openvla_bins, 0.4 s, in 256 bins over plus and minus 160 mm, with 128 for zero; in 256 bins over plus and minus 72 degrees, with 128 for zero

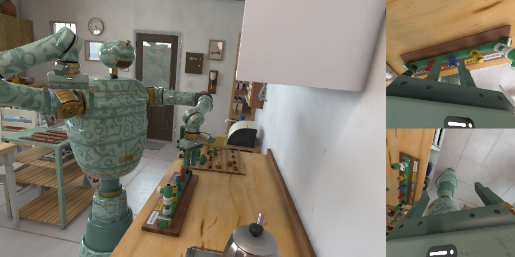R -395 -57 770, -8 96 26, -90 4 -43, 110. L -15 161 1065, -8 96 26, -61 16 -77, 39. Base. Camera 619, 8 -96 -26

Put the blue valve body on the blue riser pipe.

128 128 128 128 128 128 255 151 119 198 128 128 128 91 128 128 128
